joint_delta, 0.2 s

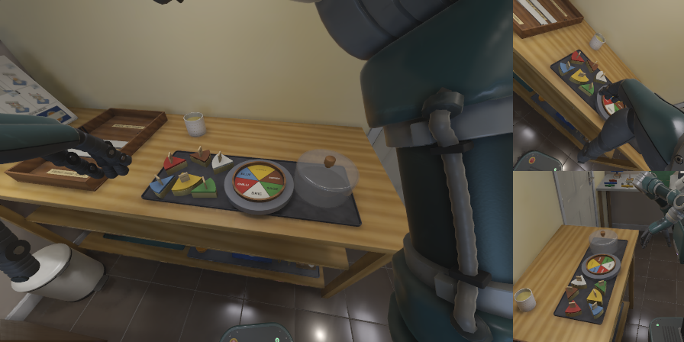R joints 137 -6 -70 104 -75 105 -66, 249 189 1304, 0 0 -100, 100 0 0, 96, tips 15 -12 123, 21 106 124, 4 106 125, -13 107 122, -28 104 102. Torso joints 742. Base. Camera 132 -11 1466, 70 -4 -71, -7 -100 0

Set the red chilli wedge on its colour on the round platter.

R500502501502501500500500 B516544496
